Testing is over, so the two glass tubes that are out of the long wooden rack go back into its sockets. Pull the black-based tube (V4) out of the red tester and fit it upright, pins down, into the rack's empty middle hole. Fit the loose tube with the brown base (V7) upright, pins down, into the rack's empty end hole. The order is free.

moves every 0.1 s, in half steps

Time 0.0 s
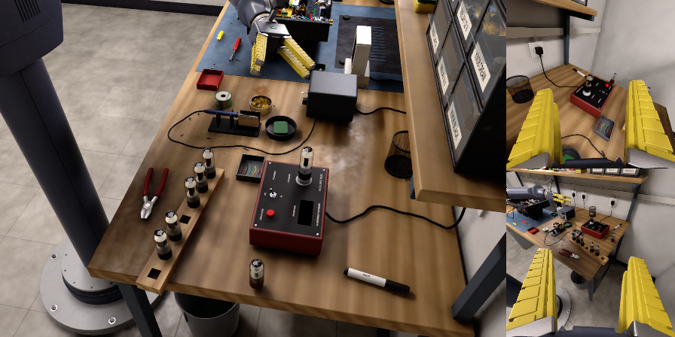C546 R380611352585536538537511408110e298665357 L520637463527519406410471468110e464623595

L500500500500500500460
L501500492504498501460
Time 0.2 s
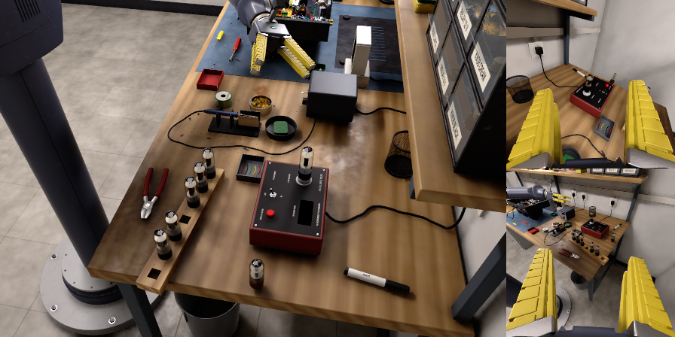C546 R380611352585536538537511408110e298665357 L520637463527520406410471468110e464623595

L504500478510496504460
L506500465515494505500
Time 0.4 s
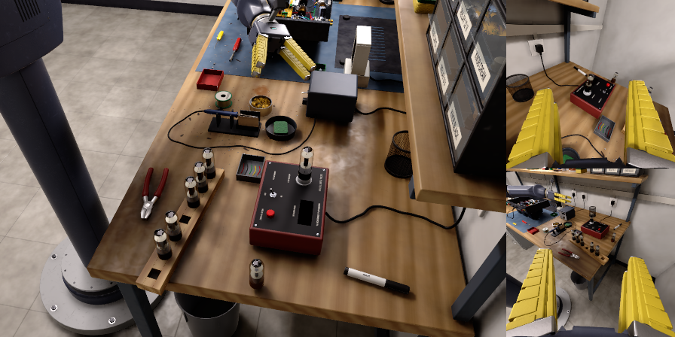C546 R380611352585536538537511408110e298665357 L521637460529524407411471465108e466621594

L509502457521492508500
L512500451523488508460
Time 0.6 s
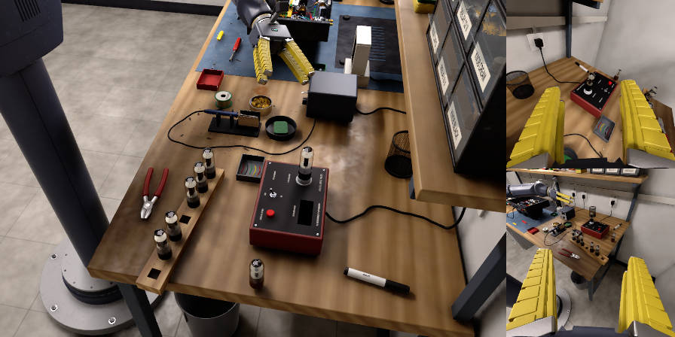C546 R380611352585536538537511408110e298665357 L522638455531533411413472460086e469623589

L516500444527486509460
L516500440531486509470
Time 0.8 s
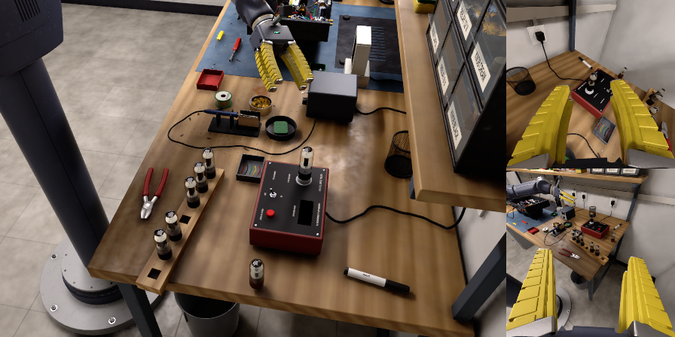C546 R380611352585536538537511408110e298665357 L523638448534543416416473453059e473625581

L517500438531486509500
L515500436531484511500
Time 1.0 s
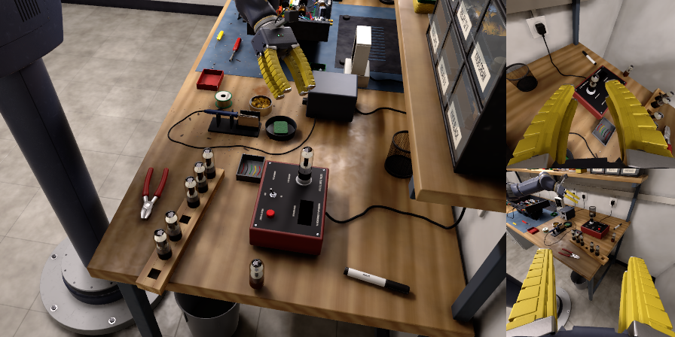C546 R380611352585536538537511408110e298665357 L525638441536553423420476445051e479625571

L514500429531484511500
L515502425532486512500
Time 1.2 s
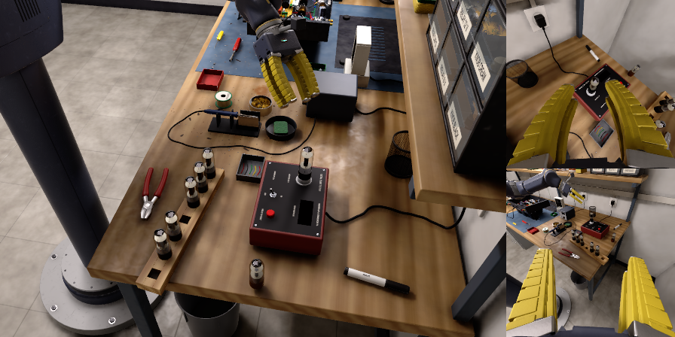C546 R380611352585536538537511408110e298665357 L527638433538563432424479438051e485622559

L515504425533486510500
L514508431531486509500
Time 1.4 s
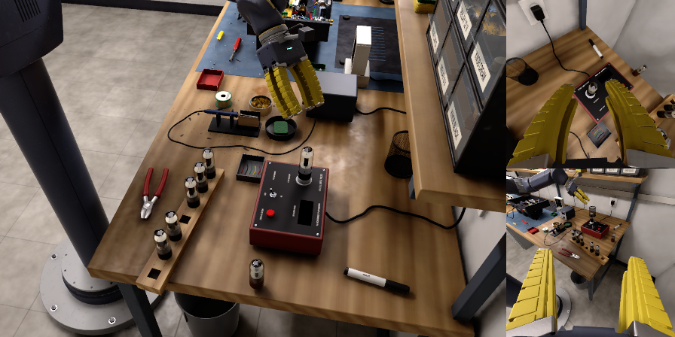C546 R380611352585536538537511408110e298665357 L529638425539572442428484432051e490617545

L511512447531486511500
L508518463531486511500
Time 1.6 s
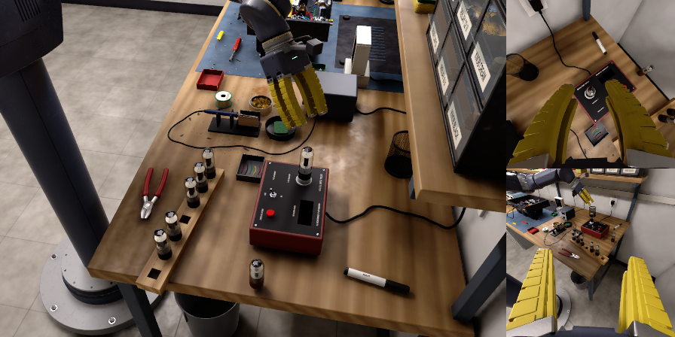C546 R380611352585536538537511408110e298665357 L530640420538580453432489427051e493612534

L504528478531486509500e515446425
L499536492529486509500e512446443
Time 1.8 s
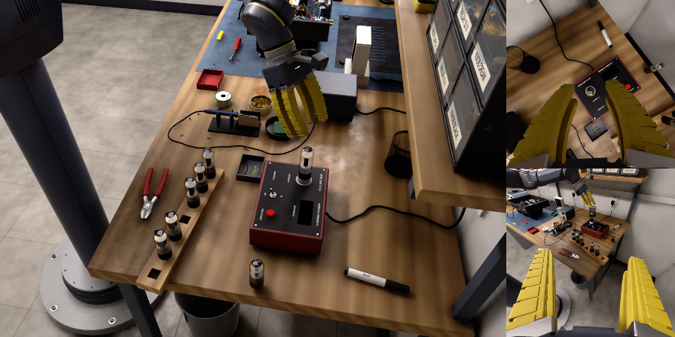C546 R380611352585536538537511408110e298665357 L530644418537586464437495423051e495607525

L500538500519490505500e506464465
L500536502511494504500
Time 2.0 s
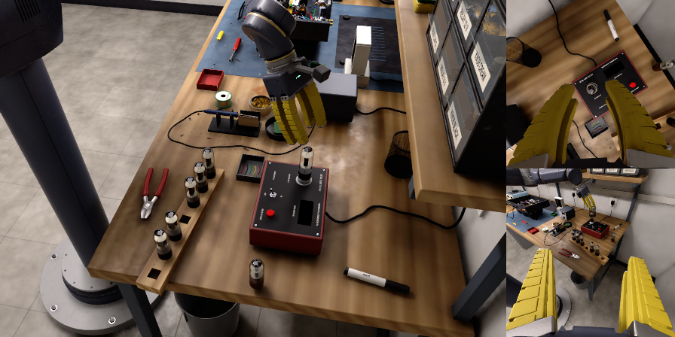C546 R380611352585536538537511408110e298665357 L530648418537588471439499421051e495603521

L500524502
L500512500
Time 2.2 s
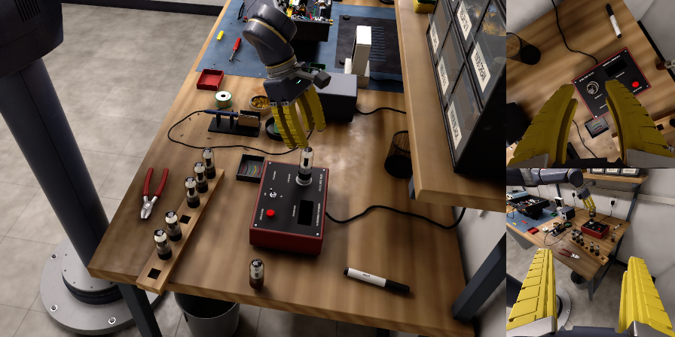C546 R380611352585536538537511408110e298665357 L530650418536589473440500420051e495603520

hold
hold
hold
